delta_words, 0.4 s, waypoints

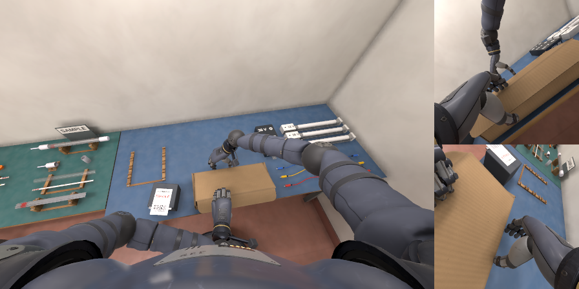R 24 747 376, 23 97 -2, -97 23 -2, 62, tips 19 7 125, 21 85 125, 4 84 125, -13 85 122, -27 87 109. L 39 714 187, 6 87 48, -1 48 -88, 70, tips 15 -4 124, 21 -89 125, 4 -89 125, -12 -90 121, -28 -91 108. Base. Head 0 56. Camera 1592, 0 82 57, 100 0 0

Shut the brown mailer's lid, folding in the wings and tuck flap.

R down 1 near 1 tipaway 0 close 17t498506499i500500500m500500500r500500500l500499500 L left 3 away 8 tipaway 1 cw 1t499500500i500500500m500500500r500500500l500500500 B500500500 E500500
